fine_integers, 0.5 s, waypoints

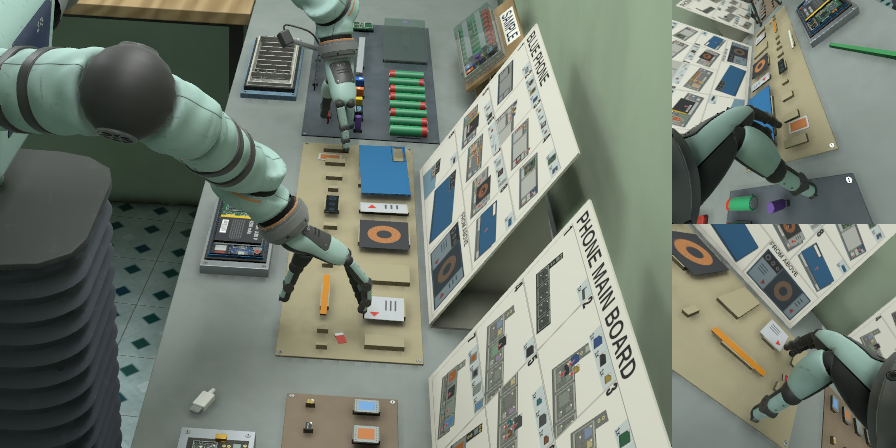R 513 -186 39, 0 0 -100, 100 -3 0, 81, tips 13 -10 103, 18 89 104, 3 89 105. L 509 308 35, -5 12 -99, -41 90 13, 61, tips 13 11 103, 13 -89 103, 5 -37 62. Base. Camera 530 -1356 853, -1 86 -52, 100 4 5
51301,-18616,3902,-22487,-21924,34,8060,1307,-1007,10331,1793,8919,10421,347,8940,10546,50935,30795,3484,6609,-30374,-1947,6079,1282,1051,10296,1330,-8917,10329,516,-3658,6236,0,0,0

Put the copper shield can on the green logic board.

51450,-18760,3744,-22357,-22033,50,8012,1315,-1040,10322,1793,8919,10437,346,8915,10520,50935,30853,3463,6603,-30375,-1938,6082,1288,1064,10292,1336,-8924,10326,513,-3659,6247,2,-1,0
